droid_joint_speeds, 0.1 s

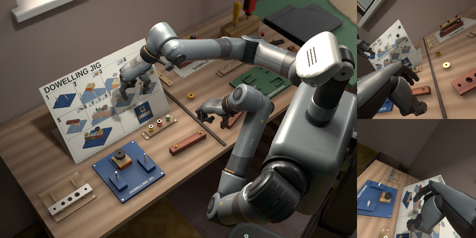R joints 62 39 -41 102 63 -79 20, 616 -9 241, 0 0 -100, 72 70 1, 30, tips 17 14 123, 26 78 125, 6 43 75, -13 40 67. L joints 25 -3 -67 117 -15 -115 63, 370 -119 117, 0 0 -100, -100 6 0, 56, tips 17 -11 123, 27 -84 125, 6 -83 124, -13 -40 67. Torso joints 656. Base. Camera 55 770 1226, 29 -58 -76, -89 -46 1

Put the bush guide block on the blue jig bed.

[0.14, 0.34, 0.40, 0.03, 0.40, -0.31, -0.15, 0.69, 0.000, 0.000, 0.000, 0.000, 0.000, 0.000, 0.000, 0.000, 0.000, 0.000, 0.000, 0.000, 0.90, -0.27, -0.32, -0.60, 0.83, 0.06, 0.87, 0.41, 0.000, 0.000, 0.000, 0.000, 0.000, 0.000, 0.000, 0.000, 0.000, 0.000, 0.000, 0.000, -0.004, 0.000, 0.000, 0.00]
